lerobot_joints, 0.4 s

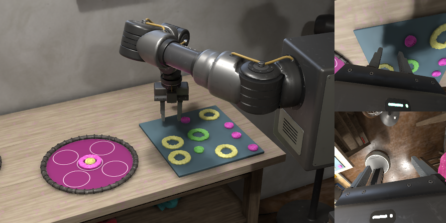R joints 147 45 -135 114 -75 33 148, 448 -379 327, 0 0 -100, 0 -100 0, 110. L joints 93 35 -112 85 -70 4 125, 565 317 51, 0 1 -100, -25 -97 0, 42. Torso joints 724. Camera -933 779 1010, 82 -25 -51, -29 -96 -1
{"right_j1.pos": 146.8, "right_j2.pos": 45.4, "right_j3.pos": -135.2, "right_j4.pos": 114.2, "right_j5.pos": -75.3, "right_j6.pos": 33.3, "right_j7.pos": 147.7, "right_grip.pos": 100, "left_j1.pos": 92.8, "left_j2.pos": 35.5, "left_j3.pos": -112.0, "left_j4.pos": 85.5, "left_j5.pos": -70.3, "left_j6.pos": 3.9, "left_j7.pos": 125.5, "left_grip.pos": 38, "t1.pos": 724.0}

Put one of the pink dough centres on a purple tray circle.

{"right_j1.pos": 146.8, "right_j2.pos": 45.3, "right_j3.pos": -135.2, "right_j4.pos": 114.3, "right_j5.pos": -75.3, "right_j6.pos": 33.3, "right_j7.pos": 147.9, "right_grip.pos": 100, "left_j1.pos": 91.2, "left_j2.pos": 27.5, "left_j3.pos": -109.6, "left_j4.pos": 79.7, "left_j5.pos": -71.4, "left_j6.pos": 4.2, "left_j7.pos": 130.6, "left_grip.pos": 38, "t1.pos": 724.1}
